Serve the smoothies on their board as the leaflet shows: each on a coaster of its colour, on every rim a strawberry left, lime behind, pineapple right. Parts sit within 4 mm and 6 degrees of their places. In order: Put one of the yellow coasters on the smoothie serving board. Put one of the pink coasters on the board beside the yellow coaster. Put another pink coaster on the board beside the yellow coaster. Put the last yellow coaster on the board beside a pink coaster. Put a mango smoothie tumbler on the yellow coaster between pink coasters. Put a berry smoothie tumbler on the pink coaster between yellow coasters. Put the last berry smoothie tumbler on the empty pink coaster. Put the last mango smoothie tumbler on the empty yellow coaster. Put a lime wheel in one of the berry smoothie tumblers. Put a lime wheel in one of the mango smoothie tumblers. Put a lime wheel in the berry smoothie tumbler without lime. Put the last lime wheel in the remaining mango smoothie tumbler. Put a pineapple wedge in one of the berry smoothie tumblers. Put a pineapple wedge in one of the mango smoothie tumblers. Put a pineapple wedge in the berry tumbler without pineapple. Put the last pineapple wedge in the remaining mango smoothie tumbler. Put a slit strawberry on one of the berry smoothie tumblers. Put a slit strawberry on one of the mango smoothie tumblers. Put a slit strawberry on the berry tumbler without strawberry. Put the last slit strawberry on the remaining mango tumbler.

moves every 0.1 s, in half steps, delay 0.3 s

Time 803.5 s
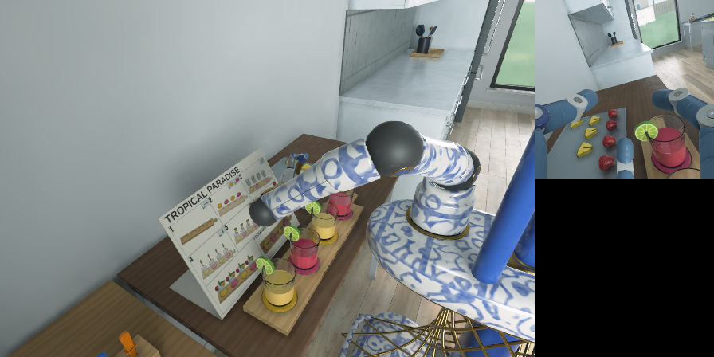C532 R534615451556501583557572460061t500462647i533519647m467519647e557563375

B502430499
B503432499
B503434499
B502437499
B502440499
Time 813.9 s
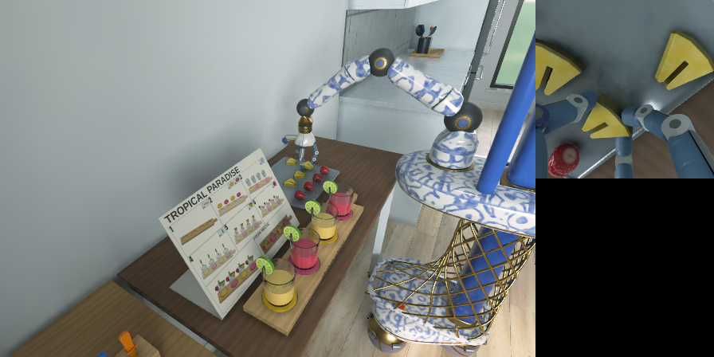C532 R536664551501600501530499596033t500461647i505504645m474514648e601556531

R521460444508410472500t500506499i498500499
R518470447506410471500
R517476452505412470500
R517480455505414470500
R515482458504414467500
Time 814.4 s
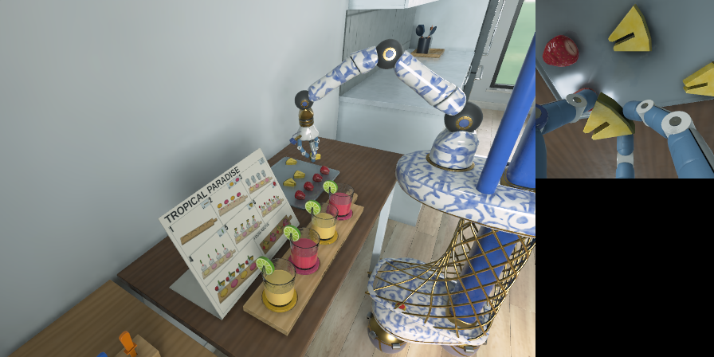C532 R542651539516598514460493592034t500463646i508503647m476515648e602550522

R515482460506414465500e495500475
R515484460504414464500
R515486463505416463500
R512488463505418463500
R513488466505418460500
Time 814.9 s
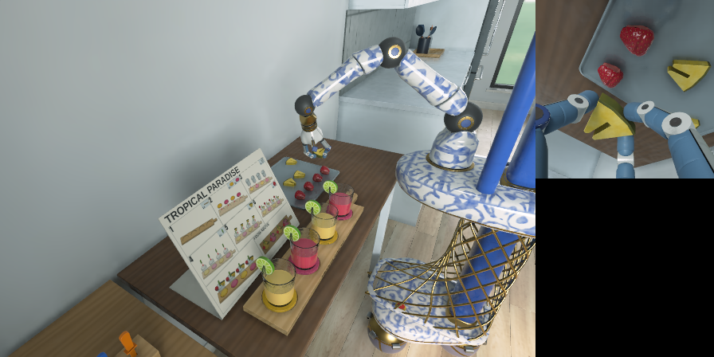C532 R546646529524591535407511536033t500463646i508503647m476515648e601548515

R514488468506418458500
R516488466508420457500
R516490466512420455500
R514490468513422453500
R514490468513422453500e500496479
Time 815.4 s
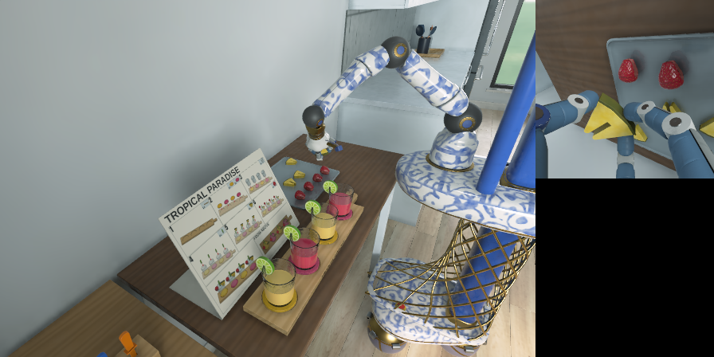C532 R550642521519580557417544466033t500463646i508503647m476515648e601546507

R514490468514424452500
R516490469517424452500
R516492466520426451500
R517490464523426451500
R518490466527428449500
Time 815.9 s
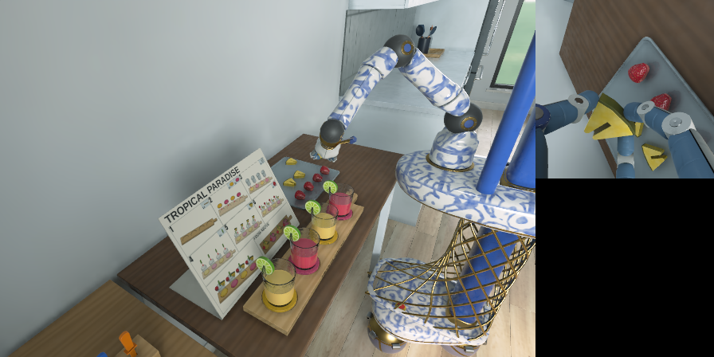C532 R553639513503567574481573435033t500463646i508503647m476515648e602544501

R517490467530430449500
R518492466531430450500
R520490464534432450500e508494478
R519490461538432451500e507496477
R518490460540434453500e508494475
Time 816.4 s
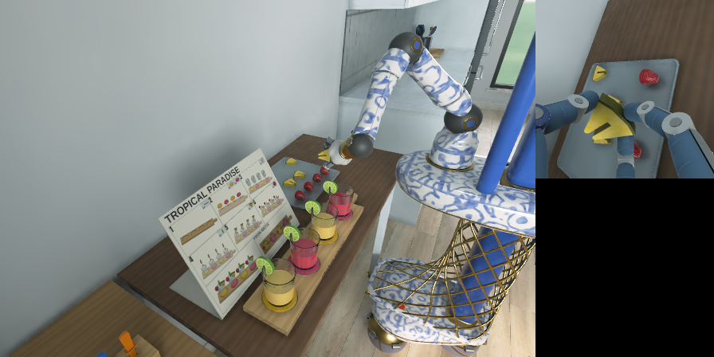C532 R557637504477552582553577465033t500463646i508503647m476515648e604542493

R520490457544434454500
R524488453547436456500
R525486448550436459500
R528486442552438460500
R530488434555440463500
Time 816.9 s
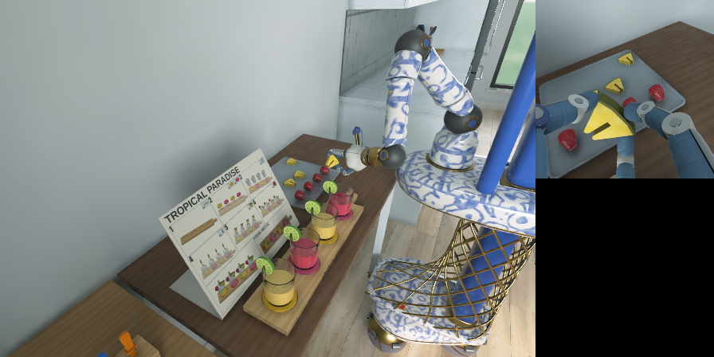C532 R561634493448539576582546533033t500463646i508503647m476515648e607540486

R529490428554444467500
R519496440545456475500
R509504458531468485500
R501506480516484493500
hold
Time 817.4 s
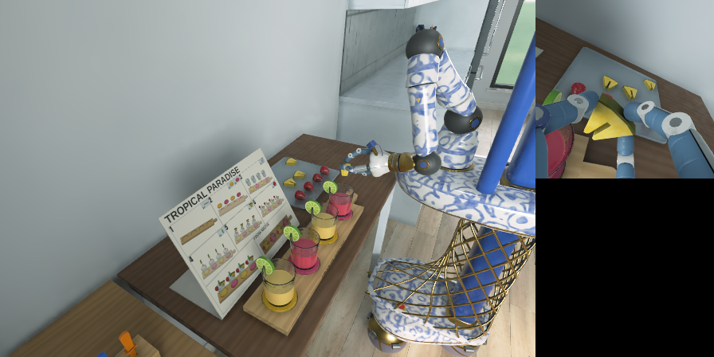C532 R568630476422528556557492582033t500463646i508503647m476515648e611540476

R500500500
hold
R499500502500498497500
R492502504501498490500
R486508507500496484500e504488529
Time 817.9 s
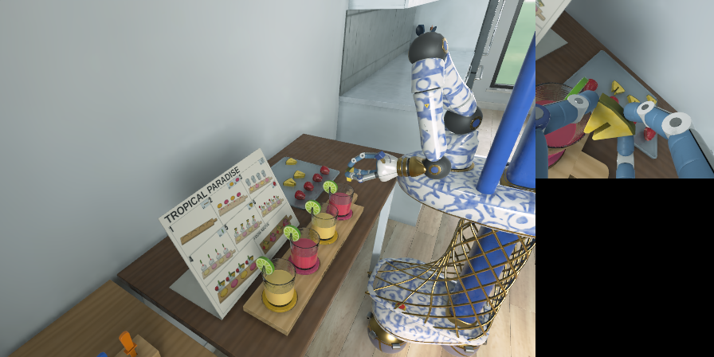C532 R568631472418526551547481586033t500463646i508503647m476515648e610541474

R486514507500496484500e500492528
R489516507500498487500e496498517
R493516502
R497516500500500497500
R498518499
